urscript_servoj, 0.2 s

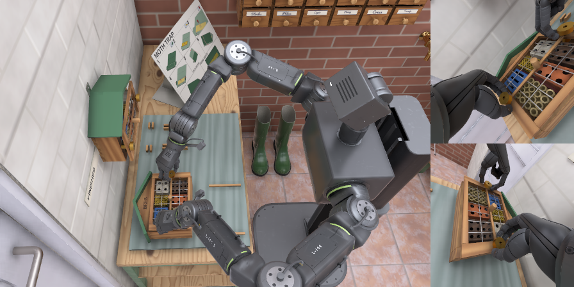R joints 106 31 -115 92 96 -36 10, 580 -44 918, 1 0 -100, 65 76 1, 25, tips 13 20 105, 20 58 105, 5 57 105, -8 34 55, -18 33 50. L joints 109 41 -118 104 66 -50 63, 580 142 917, 1 0 -100, -98 21 -1, 24, tips 12 -21 104, 20 -58 106, 5 -58 105, -8 -33 56, -18 -33 50. Torso joints 647. Base. Camera 457 539 1953, -3 -56 -83, -100 4 1
servoj([1.8464, 0.5353, -2.0001, 1.5972, 1.6818, -0.6360, 0.1809]) # right
rq_move(177) # right
set_thumb([0.013, 0.020, 0.105]) # right
set_index([0.020, 0.058, 0.105]) # right
set_middle([0.005, 0.057, 0.105]) # right
set_ring([-0.008, 0.034, 0.055]) # right
set_little([-0.018, 0.033, 0.050]) # right
servoj([1.9049, 0.7236, -2.0514, 1.8114, 1.1556, -0.8681, 1.0933]) # left
rq_move(178) # left
set_thumb([0.012, -0.021, 0.104]) # left
set_index([0.020, -0.058, 0.106]) # left
set_middle([0.005, -0.058, 0.105]) # left
set_ring([-0.008, -0.033, 0.056]) # left
set_little([-0.018, -0.033, 0.050]) # left
set_torso([0.647])
set_base([0.000, 0.000, 0.0000])

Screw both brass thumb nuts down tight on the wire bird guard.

servoj([1.6274, 0.5379, -1.7034, 1.3775, 2.0246, -0.8963, -0.6419]) # right
rq_move(193) # right
set_thumb([0.013, 0.020, 0.104]) # right
set_index([0.020, 0.054, 0.105]) # right
set_middle([0.005, 0.052, 0.105]) # right
set_little([-0.017, 0.033, 0.050]) # right
servoj([1.8981, 0.6106, -2.0367, 1.8085, 1.0586, -1.1849, 1.6145]) # left
rq_move(199) # left
set_thumb([0.012, -0.025, 0.104]) # left
set_index([0.020, -0.057, 0.106]) # left
set_middle([0.005, -0.053, 0.105]) # left
set_base([0.000, 0.000, 0.0001])
